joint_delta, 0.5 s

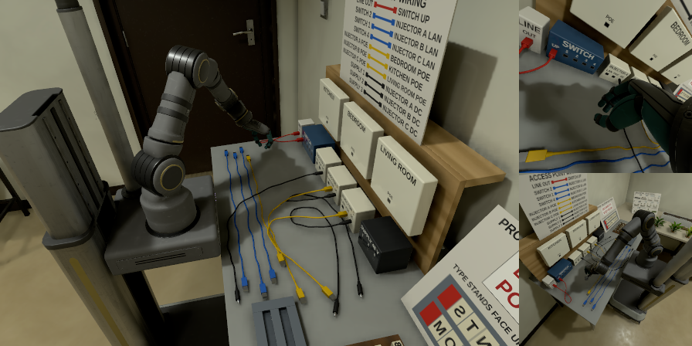R joints -41 31 22 105 -61 57 133, 371 331 852, 6 12 -99, 87 -49 -1, 12, tips 13 29 103, 20 54 105, 5 53 104. Torso joints 496. Base. Camera 223 -691 1455, 10 81 -58, 98 -17 -7

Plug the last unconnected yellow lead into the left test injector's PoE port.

R463513514553349352448511t499492502i501503501m500503501
